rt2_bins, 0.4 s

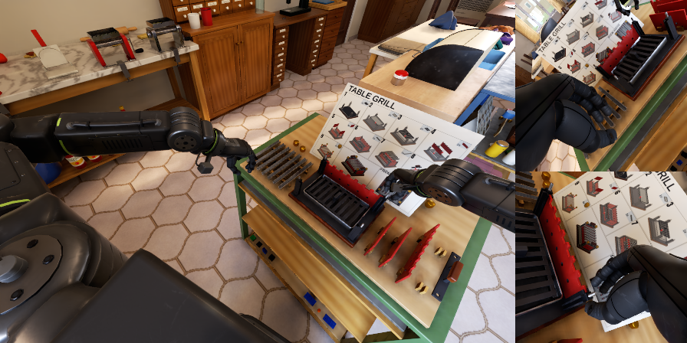R 604 -121 154, 1 -1 -100, 95 31 1, 18, tips 13 24 104, 20 55 105, 5 55 105, -8 34 56, -18 33 50. L 431 259 215, 8 -6 -99, -82 57 -10, 16, tips 13 -25 104, 20 -53 105, 5 -54 105, -8 -34 55, -18 -33 50. Base. Head 29 49. Camera 122 39 639, 57 32 -75, 49 -87 0

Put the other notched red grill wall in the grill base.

0 109 97 123 127 128 186 196 128 128 128 128 128 128 128 128 128 128 128 128 128 128 128 128 128 128 128 128 128 203 128 128 128 128 128 128 128 128 128 128 128 128 128 128 128 128 128 128 128 128
